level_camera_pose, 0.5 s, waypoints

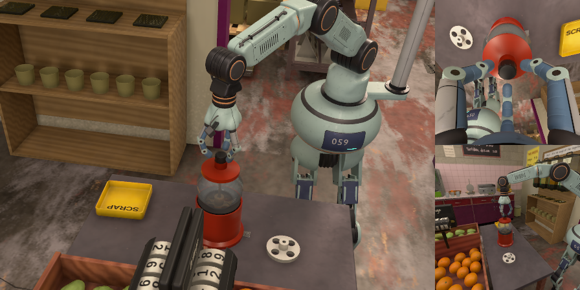R 36 739 1054, 0 100 0, -62 0 78, 47, tips 0 -32 146, 27 15 147, -27 15 147. Camera 1786, 2 56 83, 100 -3 0
R509685514500600500438500578047t500500500i500500500m500500500

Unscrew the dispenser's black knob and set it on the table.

R509686514500600500538500593047i501501500m499501500
